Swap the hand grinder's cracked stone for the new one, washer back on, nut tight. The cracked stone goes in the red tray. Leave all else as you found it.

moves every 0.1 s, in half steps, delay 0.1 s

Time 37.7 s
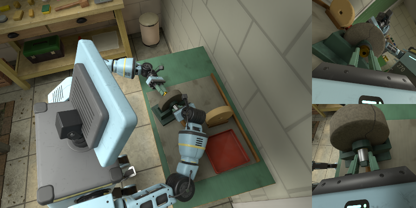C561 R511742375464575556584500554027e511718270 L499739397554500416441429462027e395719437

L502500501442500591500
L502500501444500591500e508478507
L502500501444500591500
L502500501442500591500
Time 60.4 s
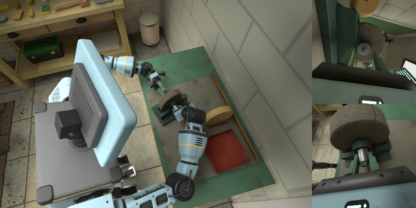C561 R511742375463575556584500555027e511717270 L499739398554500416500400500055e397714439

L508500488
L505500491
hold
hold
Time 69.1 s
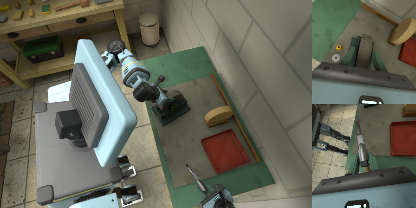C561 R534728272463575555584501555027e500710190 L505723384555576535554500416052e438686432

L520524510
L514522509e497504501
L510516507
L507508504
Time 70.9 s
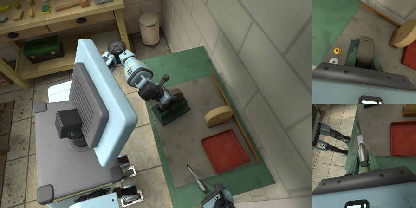C561 R534728272463575555584501555027e500709190 L510725387555576535554500416036e437688432

L499416497
L501412498e501454498
L501412498e502452494
L505412491e510456488
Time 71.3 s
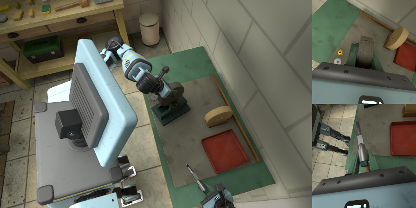C561 R534729272463575555584501555027e500710190 L510709387555576534554500416036e438680432

L514420483501502498500e519458481
L528440471503504499500
L541456458503506499500
L551476445501508498500
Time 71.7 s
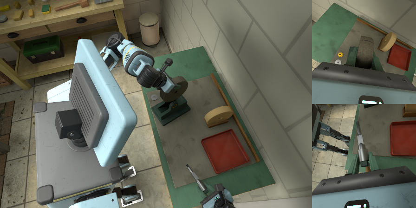C561 R534728272463575555584501555027e500710190 L514694382556576534552500414036e442671428

L560488435499512496500
L567498427501514496500
L570502424501516496500
L572504420501518496500e553498439
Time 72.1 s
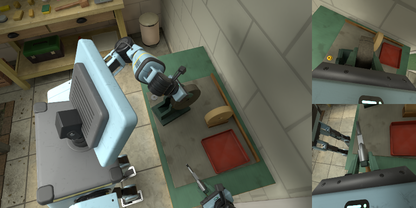C561 R534728272463575555584501555027e500710190 L528693368560575529544500410036e454670417

L574506421501520496500e549500438
L574506421501520496500e545504437
L574506421501520496500e542504434
L574508419501520496500e543506425
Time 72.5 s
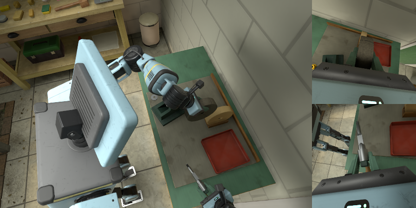C561 R534728272463575555584501555027e500710190 L543695353564573522533500405036e465670404

L574510419501520496500e539510424
L571512422501520496500e535510423
L565520426501518498500e527512427
L558534437501514498500
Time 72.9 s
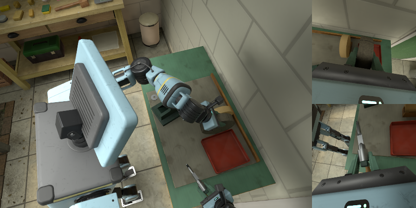C561 R534729272463575555584501555027e500710190 L560699336568572513518500402036e474673387

L549546446501512496500
L536562459
L526572471501504498500
L517576480
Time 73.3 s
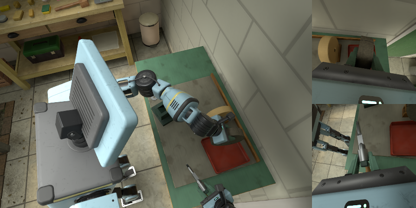C561 R534728272463575555584501555027e500710190 L572712323570571507510500400036e478679374

L511574485500502500500
L507564490
L504548493
L499530497
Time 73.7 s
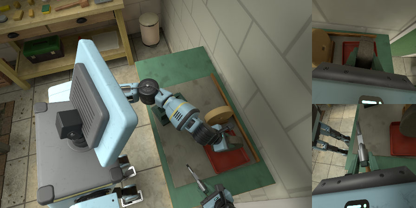C561 R534728272463575555584501555027e500710190 L575728320570571506509500400036e479688369

L496516499
hold
hold
hold
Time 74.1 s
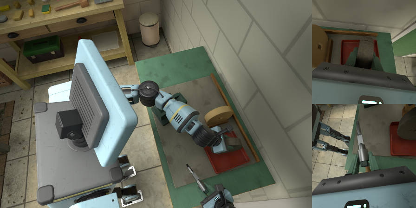C561 R534728272463575555584501555027e500710190 L575732320570571506509500400036e479691368

hold
hold
L496494499
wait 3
L498496499
L498498499
L501502498
L501504498
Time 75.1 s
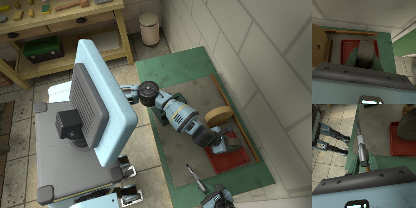C561 R534728272463575555584501555027e500710190 L575733320570571506509500400036e479691368

L501504498
L500502500
L500502500
L500504500
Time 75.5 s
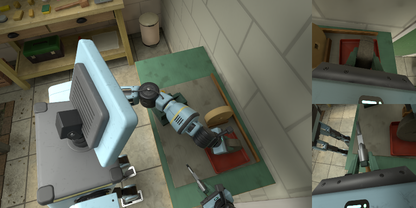C561 R534729272463575555584501555027e500710190 L576735319570571506509500400036e479692366

L498504499
L498502499
L498506499
L498494499
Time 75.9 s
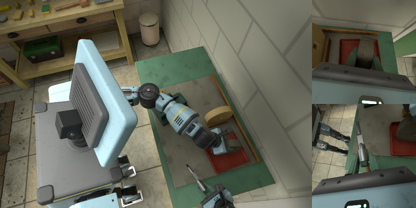C561 R534728272463575555584501555027e500710190 L577736319570571506509500400036e479693366

hold
hold
hold
hold
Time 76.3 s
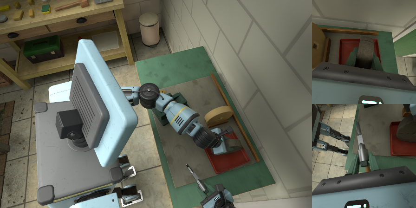C561 R534729272463575555584501555027e500710190 L577736319570571506509500400036e479693366

hold
L501498498500500500528
hold
L498500499
hold
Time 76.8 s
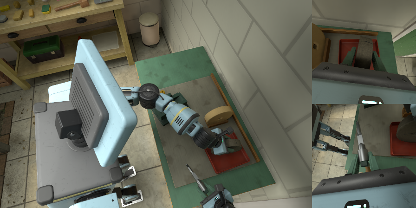C561 R534728272463575555584501555027e500710190 L577736319570571506509500400047e479693365

hold
hold
L496498501
L490490499
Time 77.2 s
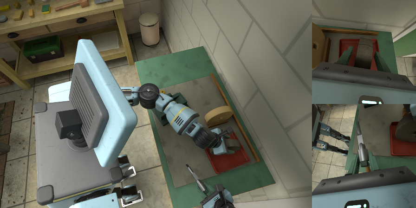C561 R534729272463575555584501555027e500710190 L577736319570571506509500400064e479693366

L482480498
L471470499
L460460502
L452454506500498500500
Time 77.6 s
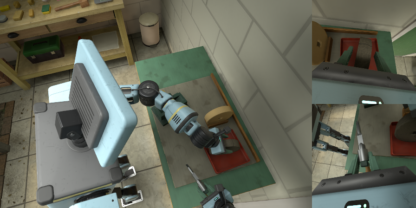C561 R534728272463575555584501555027e500710190 L574733319570571506509500400064e479691370

L454454519500496500500
L460460540499494502500
L470470562499492502500
L480482582499488502500
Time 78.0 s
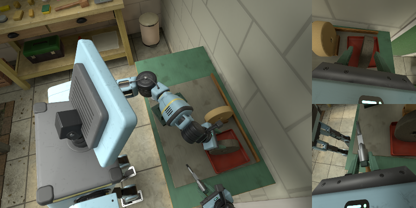C561 R534728272463575555584501555027e500710190 L563723323570571508511500401064e477686380

L487492594499486504500
L491496596499486504500
L496502591499488502500
L503508583499490502500e477498545
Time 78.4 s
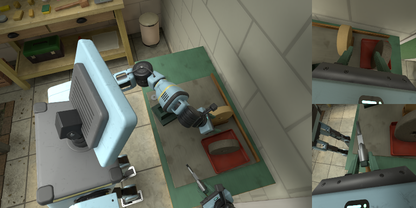C561 R534728272463575555584501555027e500710190 L559720343568572514521500402064e473685394

L509512570499494502500
L512514554
L511518537502498501500
L510512522
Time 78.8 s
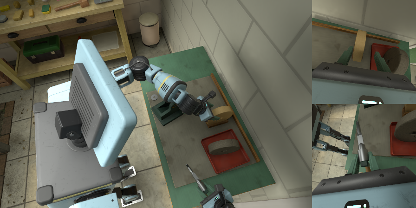C561 R534728272463575555584501555027e500710190 L561723358566573517525499403064e468686402

L507508513
hold
hold
hold
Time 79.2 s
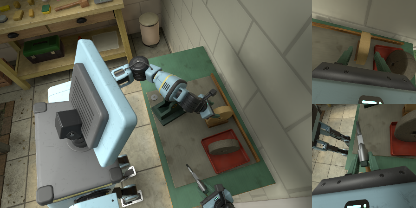C561 R534728272463575555584501555027e500710190 L562725362566573518526500403064e468687402

L504502499500500500490
L508506501
L514512502
L519518506498498499500
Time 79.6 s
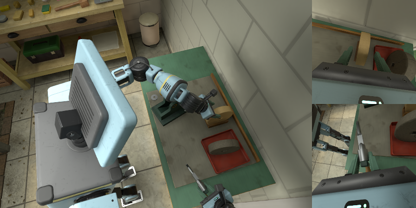C561 R534728272463575555584501555027e500710190 L563725362566573518526500403064e468687402

L523524505
L527528507
L527530507
L527528508
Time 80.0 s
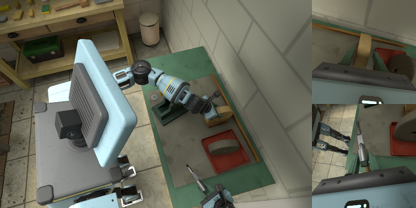C561 R534728272463575555584501555027e500710190 L569731363566573518527499404054e470690399

L523526505
L520522504
L514514502
L510510503
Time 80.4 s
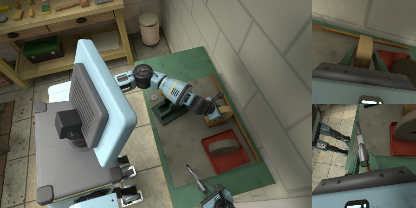C561 R534728272463575555584501555027e500710190 L574737364566573518527499404054e472693395

hold
hold
hold
L500498500500500500460
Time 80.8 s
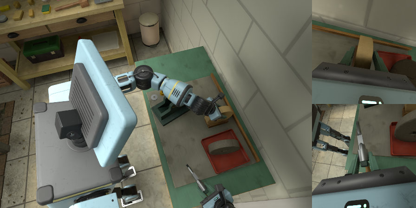C561 R534728272463575555584501555027e500710190 L575738365566573518527499404054e472694394

L500500500500500500460
L500500500500500500460
L498500499500500500490
L500496500500500500490
L501490498502500501490
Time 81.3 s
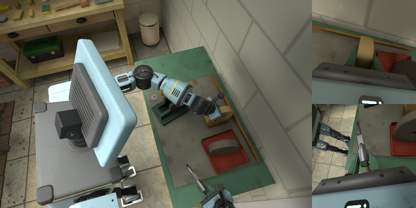C561 R534728272463575555584501555027e500710190 L575737365566573518527499404036e472694394

L499476497
L498454499
L500428500
L496408501
